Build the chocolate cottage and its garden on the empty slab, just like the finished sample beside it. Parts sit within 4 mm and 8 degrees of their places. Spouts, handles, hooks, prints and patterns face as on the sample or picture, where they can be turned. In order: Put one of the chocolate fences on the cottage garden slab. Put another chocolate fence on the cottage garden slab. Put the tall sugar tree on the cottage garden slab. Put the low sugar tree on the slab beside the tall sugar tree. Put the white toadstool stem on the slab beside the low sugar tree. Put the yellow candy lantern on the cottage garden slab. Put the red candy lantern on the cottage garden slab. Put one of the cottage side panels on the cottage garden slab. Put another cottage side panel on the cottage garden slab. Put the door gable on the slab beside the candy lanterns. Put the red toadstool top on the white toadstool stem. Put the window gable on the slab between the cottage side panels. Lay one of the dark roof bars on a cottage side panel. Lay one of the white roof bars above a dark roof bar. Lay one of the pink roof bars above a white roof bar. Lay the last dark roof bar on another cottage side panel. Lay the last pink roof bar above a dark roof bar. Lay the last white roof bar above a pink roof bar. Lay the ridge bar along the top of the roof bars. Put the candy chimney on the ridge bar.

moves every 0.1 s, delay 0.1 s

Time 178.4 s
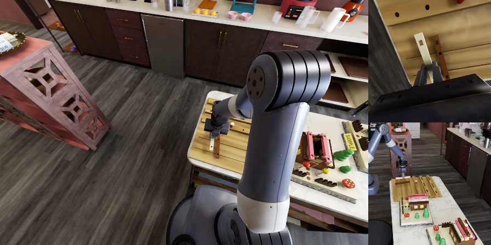C556 R544672344499600500597501477016e547542297

R555487490500503499500
R554487490500503499500
R554487491500502499500
R555487491500502499500
R554487491500503500500
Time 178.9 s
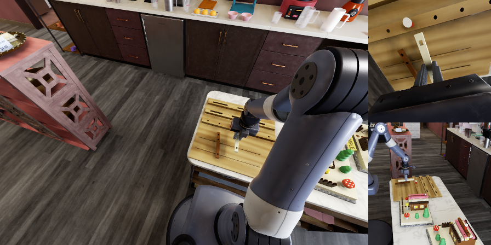C556 R573665339499600501596501473016e561539289

R555487490
R554487491500502499500
R555487491500503499500
R555487491499503499500
R553488491499502499500
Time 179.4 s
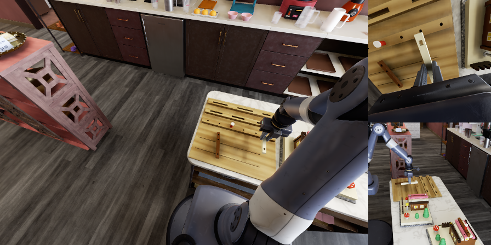C556 R603658334499600501595501468016e573539284

R554488491500502500500
R553488491500503500500
R554488490500503499500
R553488491500502499500
R553491491500502500500
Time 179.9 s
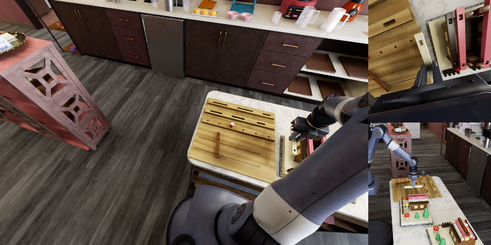C556 R633652329500600501593500464016e586543281

R550494492500502500500
R539499493
R527503495
R514504497
R504503499
